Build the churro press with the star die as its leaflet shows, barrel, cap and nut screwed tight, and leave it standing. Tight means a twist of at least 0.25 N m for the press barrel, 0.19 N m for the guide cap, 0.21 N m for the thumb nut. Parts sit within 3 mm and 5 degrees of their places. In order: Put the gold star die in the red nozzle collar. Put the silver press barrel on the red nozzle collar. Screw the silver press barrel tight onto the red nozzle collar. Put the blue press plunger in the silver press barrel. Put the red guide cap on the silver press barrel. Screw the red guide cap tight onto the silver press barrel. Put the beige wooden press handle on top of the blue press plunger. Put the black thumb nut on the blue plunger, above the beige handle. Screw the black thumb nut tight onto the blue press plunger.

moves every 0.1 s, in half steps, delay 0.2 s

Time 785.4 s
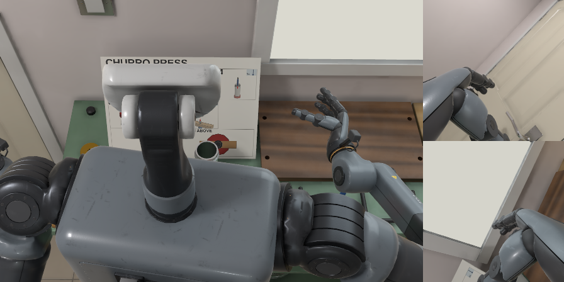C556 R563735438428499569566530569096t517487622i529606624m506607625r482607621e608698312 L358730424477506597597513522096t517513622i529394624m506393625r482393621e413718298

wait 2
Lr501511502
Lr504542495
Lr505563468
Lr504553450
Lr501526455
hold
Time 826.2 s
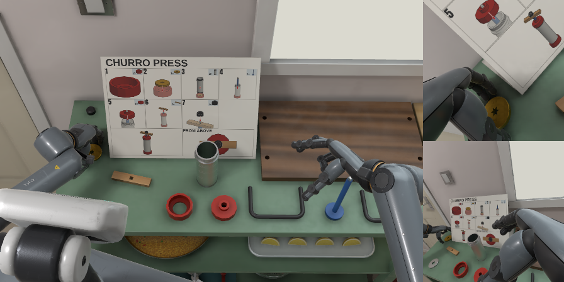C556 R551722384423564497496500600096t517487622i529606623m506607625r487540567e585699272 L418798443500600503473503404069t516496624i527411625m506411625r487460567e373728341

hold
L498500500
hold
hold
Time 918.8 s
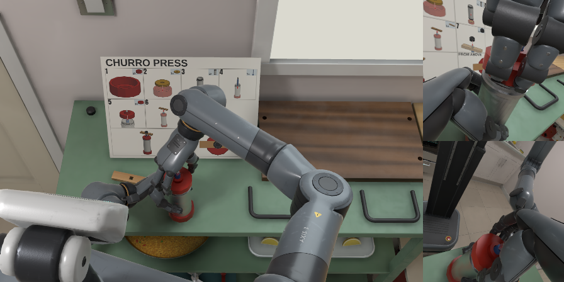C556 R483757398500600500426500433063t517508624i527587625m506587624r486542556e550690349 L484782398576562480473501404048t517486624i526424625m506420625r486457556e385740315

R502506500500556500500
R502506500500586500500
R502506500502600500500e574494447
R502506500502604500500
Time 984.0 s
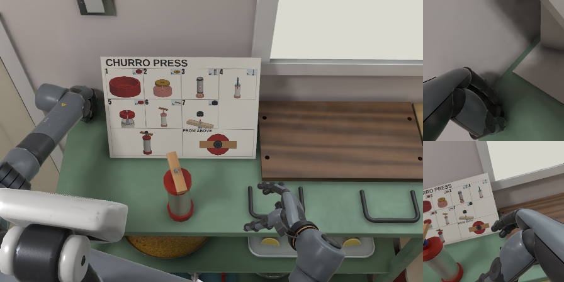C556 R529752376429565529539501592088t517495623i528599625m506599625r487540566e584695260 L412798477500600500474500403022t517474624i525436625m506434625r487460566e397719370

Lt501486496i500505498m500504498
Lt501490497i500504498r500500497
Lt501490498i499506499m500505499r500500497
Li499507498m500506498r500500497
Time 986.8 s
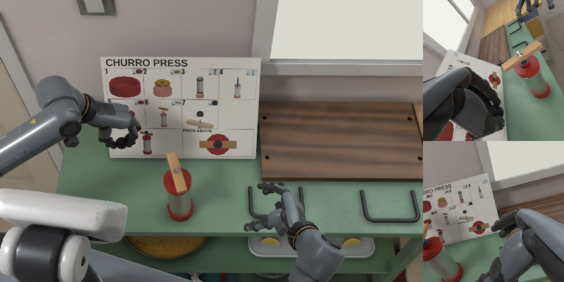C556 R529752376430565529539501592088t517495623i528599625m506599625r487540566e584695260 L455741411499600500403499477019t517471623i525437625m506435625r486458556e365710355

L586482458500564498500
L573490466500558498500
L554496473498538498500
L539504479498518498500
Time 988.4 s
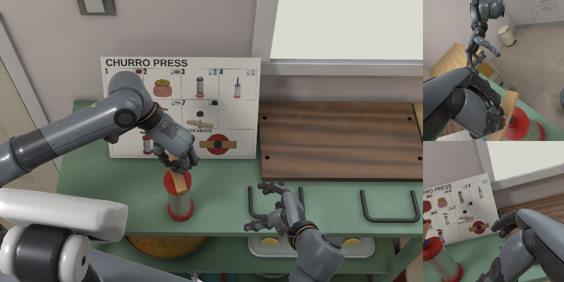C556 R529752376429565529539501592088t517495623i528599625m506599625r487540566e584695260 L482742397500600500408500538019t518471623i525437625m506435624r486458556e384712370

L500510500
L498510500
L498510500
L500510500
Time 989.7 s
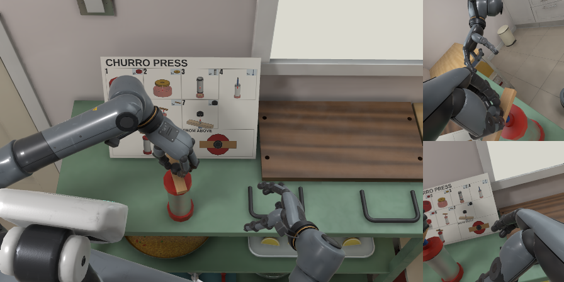C556 R529752376429565529539501592088t517495623i528599625m506599625r487540566e584695260 L482744397500600500409500541019t517472623i525437625m506435624r486458556e384713370

L498502500498554502500
L500502500498560500500
L500502500500562500500
L498502500500562500500
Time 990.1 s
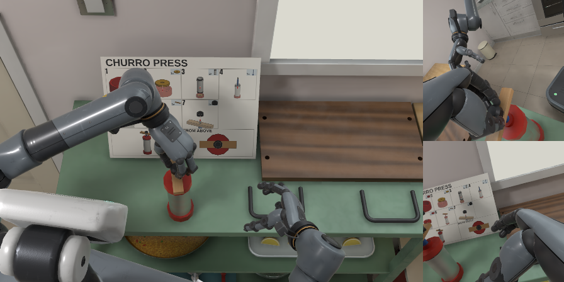C556 R529752376430565529539501592088t517495623i528599625m506599625r487540566e584695260 L482744397500600500429500571019t517472623i525437625m506435624r486458556e391710376

L498502500500562500500
L500502500500562502500e545470529
L500502500500562502500e538448536
L500502500500560500500e535434539
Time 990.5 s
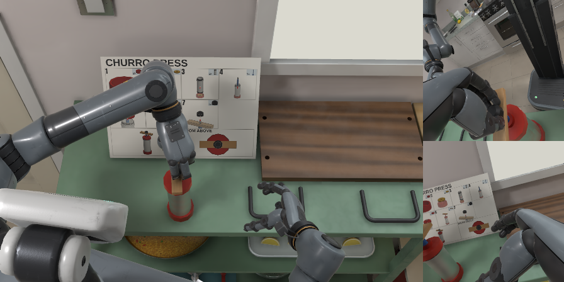C556 R529752376430565529539501592088t517495623i528599625m506599625r487540566e584695260 L482745397500600500469500595019t517472623i525437625m506435624r486458556e401705382

L500500500500560500500e536432535
L500500500500550500500e532444525
L500500500500538500500e527460516
L500500500500522500500
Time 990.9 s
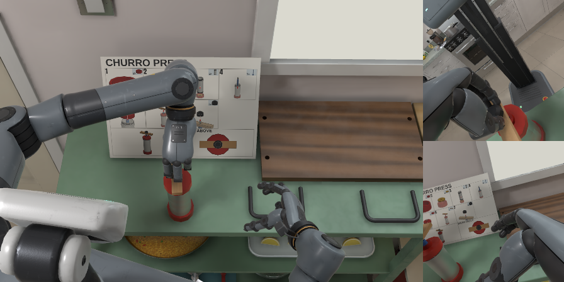C556 R529752376429565529539501592088t517495623i528599625m506599625r487540566e584695260 L482745398500600500512500599019t517472623i525437625m506435624r486458556e408692389

hold
hold
L500496500t501490498i500505499m500505498e501488504
L502488500502498500500t500496499i500502499m500502499e499480506
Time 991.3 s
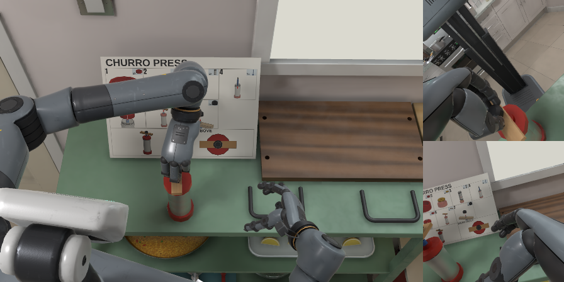C556 R529752376429565529539501592088t517495623i528599625m506599625r487540566e584695260 L482745398500600499522501598019t517472623i525437625m506435624r486458556e410689390

L504478499t500501500i500499500m500499500e497472507
L502472500500498500500t500501500e499474506
L500480500t500501500i500498500m500498500
L500492500t500502500i500497500m500498500
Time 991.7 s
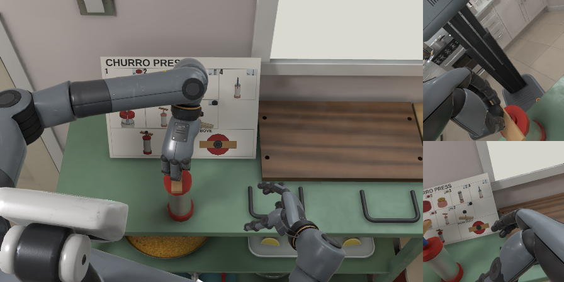C556 R529752376429565529539501592088t517495623i528599625m506599625r487540566e584695260 L482741398500600500520500598022t517474624i525436625m506434625r486458556e410684391

Lt500505500i501492500m500494500r500501502
Lt500506500m500495500r500501505
Lt500503500r500500506
L500500500500498500500r500501506
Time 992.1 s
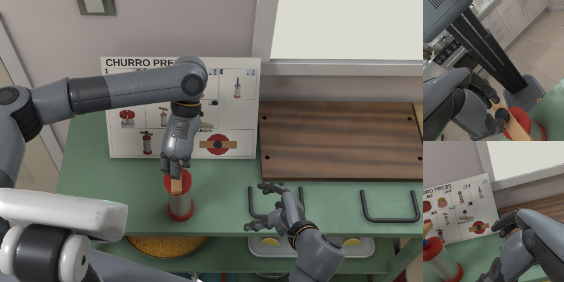C556 R529752376429565529539501592088t517495623i528599625m506599625r487540566e584695260 L482740398500600500520500598032t517478624i526429625m506429625r487459558e410684391

L498498502500484500500r500501505
L497496507500464500500r500501504
L497496507500440500500
L497498505500416500500
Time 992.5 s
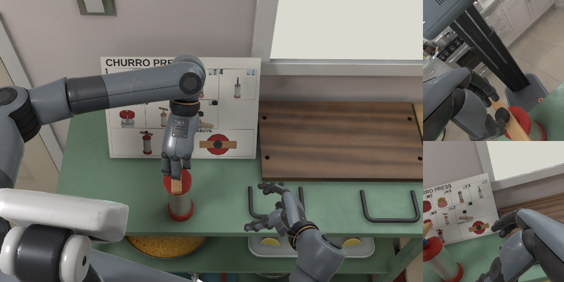C556 R529752376429565529539501592088t517495623i528599625m506599625r487540566e584695260 L482740398500600500507500600035t517479624i526428625m506428625r487460565e407684391

L498500502500406500500r500500501e416498481
L498500500500404498500
L498500500500404498500
L498500500500402500500
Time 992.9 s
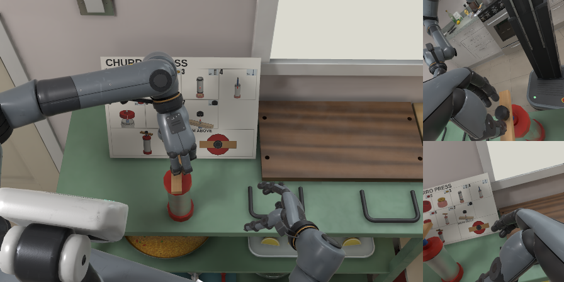C556 R529752376429565529539501592088t517495623i528599625m506599625r487540566e584695260 L482739399499600500444499583035t517479624i526428625m506428625r487460567e391684387

L500500500502402500500e428480467
L500502500502404498500
L498502500500406498500
L500502498500410498500e462528468
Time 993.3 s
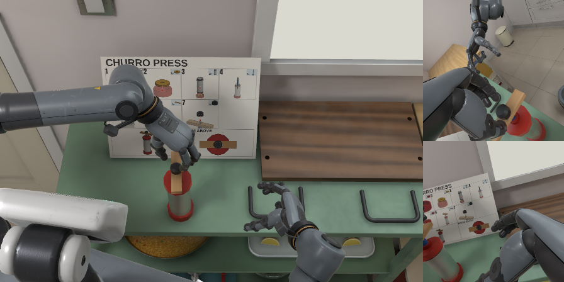C556 R529752376429565529539501592088t517495623i528599625m506599625r487540566e584695260 L482740399499600500403499523035t517479624i526428625m506428625r487460567e375681380

L499502496502408500500
L502500498502404500500
L502500500502404500500
L502502500504402499500
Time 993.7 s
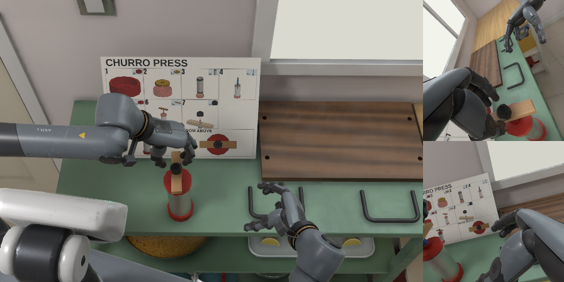C556 R529752376429565529539501592088t517495623i528599625m506599625r487540566e584695260 L482739399499600499410498455035t517479624i526428625m506428625r487460567e371688375

L502502500504402499500
L502500498502404500500
L502500498502416502500e572542519
L502500498502432502500
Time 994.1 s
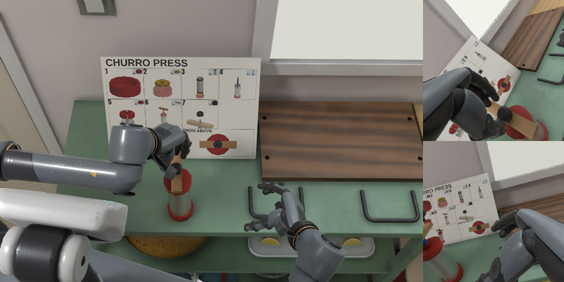C556 R529752376430565529539501592088t517495623i528599625m506599625r487540566e584695260 L482739399501600499463499407035t517479624i526428625m506428625r487460567e381703375

L500498500502458502500
hold
hold
L500500498500500502500
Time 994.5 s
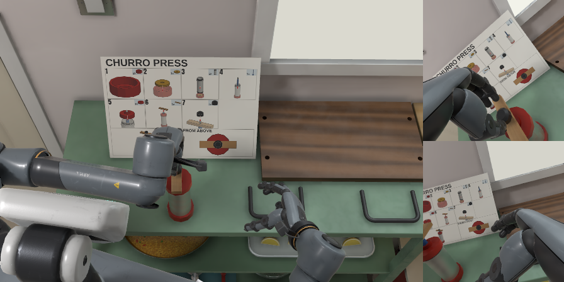C556 R529752376429565529539501592088t517495623i528599625m506599625r487540566e584695260 L482739399501600500496500400035t517479624i526428625m506428625r487460567e390707377

hold
L502502498t500496500i500505500m500504500
L503504495t500495500i499506500m500505500
L505508491t500495500i499506500m500505500
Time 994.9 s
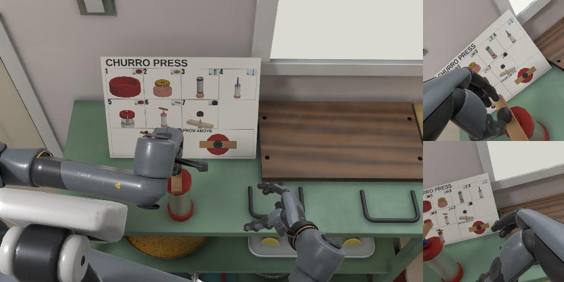C556 R529752376429565529539501592088t517495623i528599625m506599625r487540566e584695260 L482739399500600500496500400033t517478624i526428625m506428625r487460567e391707377

L503514493500502500500t500495500i499506500m500505500e500498500
L500516498500508500500t500496500m500505500
L498508500500524500500t500496500
L498502498498546500500t500497499i500503499m500501499
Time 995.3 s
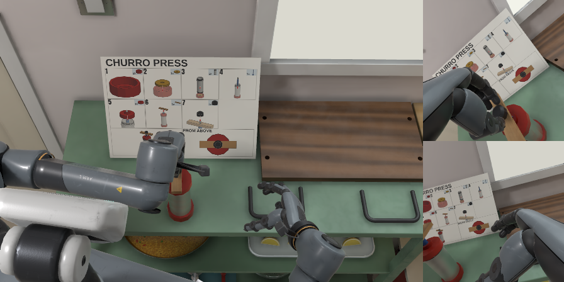C556 R529752376429565529539501592088t517495623i528599625m506599625r487540566e584695260 L483742397500600500493500400020t517472624i525436625m506435625r487460567e391707377

L496502501498572500500t500495499i500504499m500501499r500500498
L496502501498590498500t500494499i500506499m500503499r500500497e421440489
L494502499498598498500t500494499
L494502501500600500500r500500497
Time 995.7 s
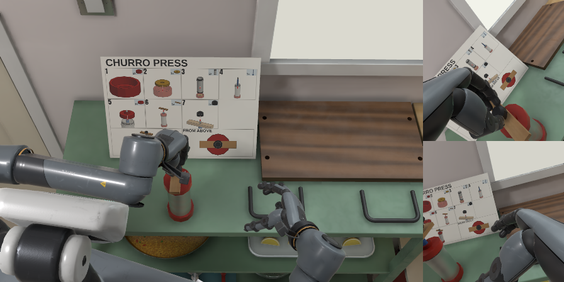C556 R529752376429565529539501592088t517495623i528599625m506599625r487540566e584695260 L483742397500600500447500415016t517470623i525437625m506437624r487459565e378698376

L496502501500598498500m500503500
L496502503498596498500t500494498
L495502505498592500500i500506498r500499498
L497502505498586500500t500495499i500505499r500499498
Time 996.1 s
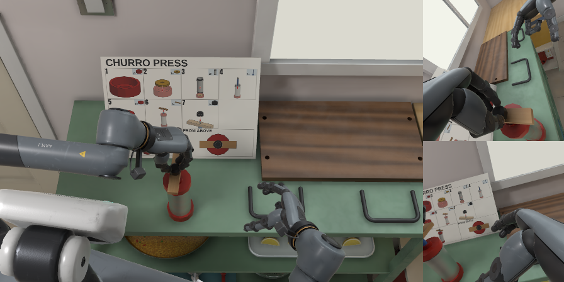C556 R529752376429565529539501592088t517495623i528599625m506599625r487540566e584695260 L482742397499600500404500474015t517469623i525438625m506439624r487459562e370684376

L497502505498588500500t500497499m500501499r500499498
L498502502498592500500t500498500i500503500
L500502500498596500500i500503499r500500501
L500502500498598500500t499499500m500500501r500501502
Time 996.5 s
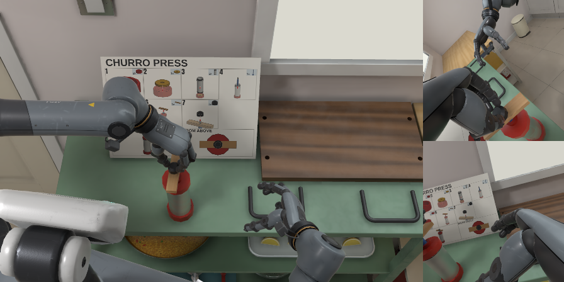C556 R529752376430565529539501592088t517495623i528599625m506599625r487540566e584695260 L481742398499600501408499539014t517470623i525439625m506439624r487458560e377679382

L500502502498600500500r500501503
L502502502498600500500e590510530
L502502502498600500500t500499500r500500502
L502502502500596502500i500502500m500500499
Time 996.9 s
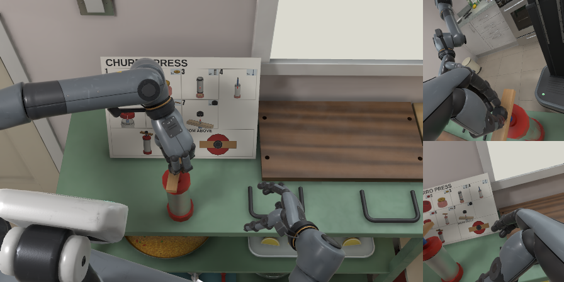C556 R529752376430565529539501592088t517495623i528599625m506599625r487540566e584695260 L481742398500600500458500591015t517470624i525439625m506439625r487459563e394683388

L502502500500580502500e573496512
L500502500500560502500r500500501
L498502500500534502500
hold
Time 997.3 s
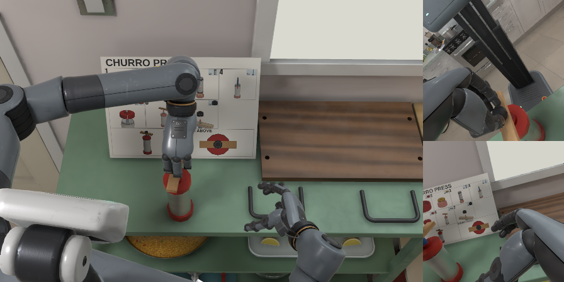C556 R529752376429565529539501592088t517495623i528599625m506599625r487540566e584695260 L482742399500600500516500599015t517470624i525439625m506438624r487459564e409682391

L498502502500504500500
hold
hold
L498490502500496500500
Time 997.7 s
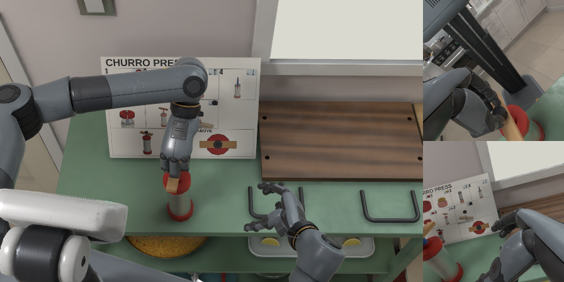C556 R529752376429565529539501592088t517495623i528599625m506599625r487540566e584695260 L482742399500600500522500598015t517470624i525439625m506438624r487459565e410682391

L499480504500492500500t500499500i500501500
L498484502500478500500t500501500i500499500m500500499
L498494500500458500500t500502500i500498500m500499500
L496498501500434500500t500503500i500497500m500498500e444496493
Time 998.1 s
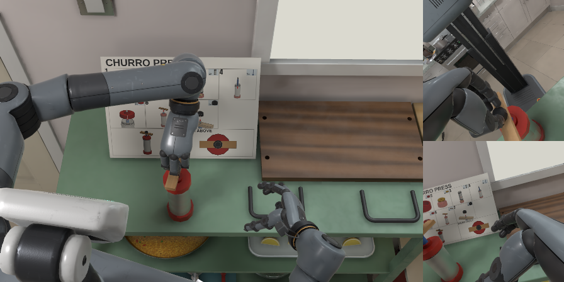C556 R529752376429565529539501592088t517495623i528599625m506599625r487540566e584695260 L482740399500600500513500599015t517469624i525440625m506437625r487459565e408682391

L496498499500414500500t500503500i500496500m500498500
L496498499500406500500t500505500i501494500m500496499
L498500498500404498500t500503500i501494500m500496499r500500501
L498500500500404498500m500497499e414482469
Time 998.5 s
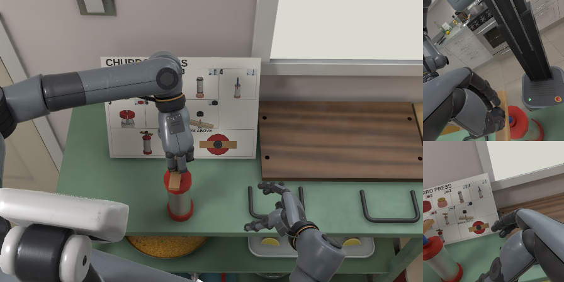C556 R529752376429565529539501592088t517495623i528599625m506599625r487540566e584695260 L481740399499600500456499590023t517473624i525435625m506433625r487459565e394681388

L498498498500404498500r500500502
L500500498502406500500i500500499m500501501
L500502498502406500500
L501500496500410498500e452498469
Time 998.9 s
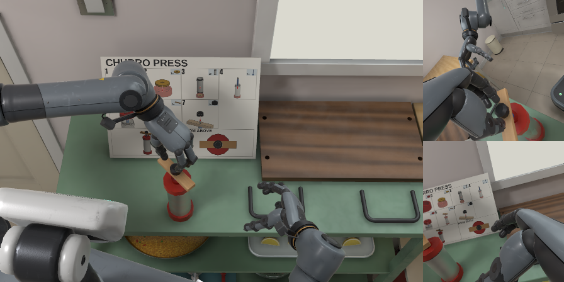C556 R529752376429565529539501592088t517495623i528599625m506599625r487540566e584695260 L481740399498600500407499538028t517475624i525431625m506430624r487459566e377677382

L501502494500414498500m500501500e464544467
L501502494502412498500e479570469
L501502496502406500500
L504500497502402500500
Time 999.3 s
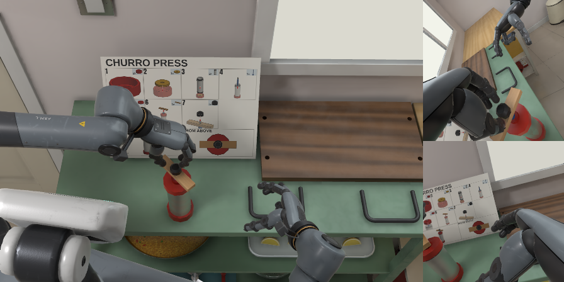C556 R529752376429565529539501592088t517495623i528599625m506599625r487540566e584695260 L481740398499600499404499472027t517475624i525432624m506432625r487459567e370683375

L506500499502402500500
L506500499504404499500
L504500499504404501500
L504502499502416502500e576544520
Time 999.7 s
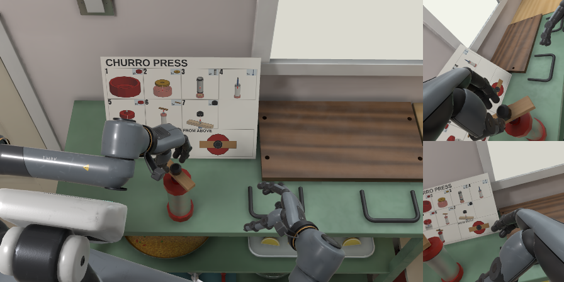C556 R529752376430565529539501592088t517495623i528599625m506599625r487540566e584695260 L482739398500600499447499415027t517475624i525432624m506432625r487459567e377698375

L504500497502434502500
L502498498502458502500
L500500498500482502500
L498500500
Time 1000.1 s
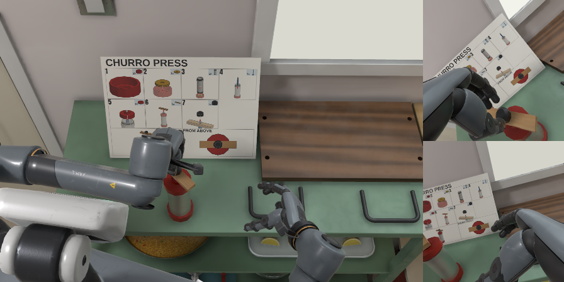C556 R529752376429565529539501592088t517495623i528599625m506599625r487540566e584695260 L482739398501600500494500400027t517475624i525432624m506432625r487459567e390706378

hold
Lt500498500m500502500
L504504497t500494500i500503501m500505500
L505510493500502500500
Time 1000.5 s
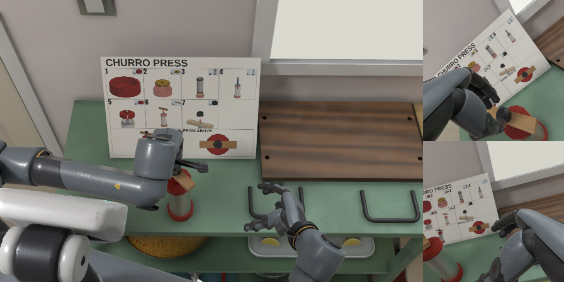C556 R529752376429565529539501592088t517495623i528599625m506599625r487540566e584695260 L482739398500600500496500400027t517475624i525432624m506432625r487459567e391706378

L503516493i500504500e498498500
L500518498500502500500t500496499m500503499
L500512500500516500500t500499500i500502500m500501500
L498508498500534500500t500501500i500501500
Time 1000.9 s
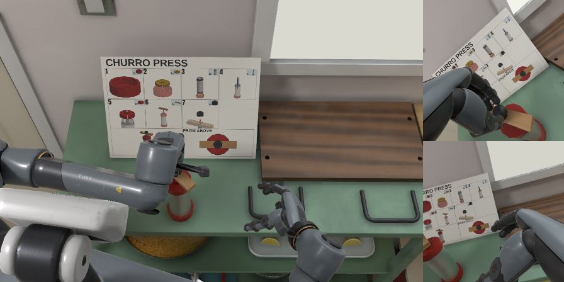C556 R529752376429565529539501592088t517495623i528599625m506599625r487540566e584695260 L483742397500600500495500400017t517469624i525435625m506437625r487459567e391706378

L496506499498558500500t500496499i500502499m500502499r500500499
L496506499498584500500t500493498i500503499m500503499r500500497
L496506501498596500500e423434486
L494506501498598500500r500500497
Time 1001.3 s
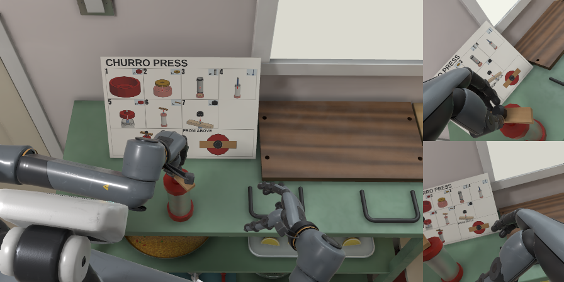C556 R529752376429565529539501592088t517495623i528599625m506599625r487540566e584695260 L483742397500600500455500411016t517469623i525436624m506437624r487459566e380699376

L494506499498598498500t500495499r500500497
L496506501498598498500
L496504503498594500500
L495504505498590500500
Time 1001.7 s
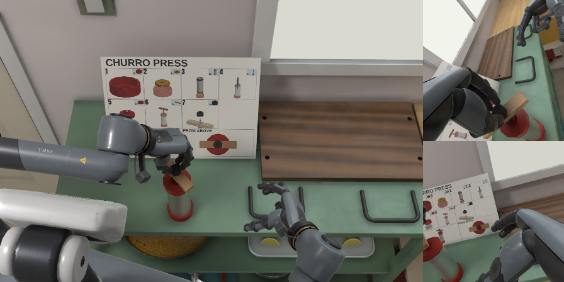C556 R529752376429565529539501592088t517495623i528599625m506599625r487540566e584695260 L482743397499600501406500465015t517468623i525436624m506437624r487459562e370684376

L495504505498586500500
L498504502496586501500
L498504500496590501500t499495499
L498504500498594500500
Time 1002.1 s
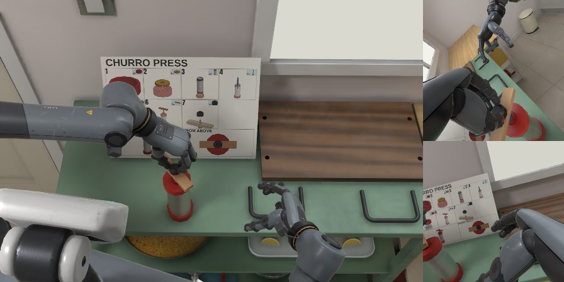C556 R529752376429565529539501592088t517495623i528599625m506599625r487540566e584695260 L481743398499600501404499530015t517468623i525436624m506437624r487459562e376677381

L500504500498598500500r500500499
L500504500498600500500
L500504502498600502500r500499499e590510528
L500504502500600502500t500496499r500499499
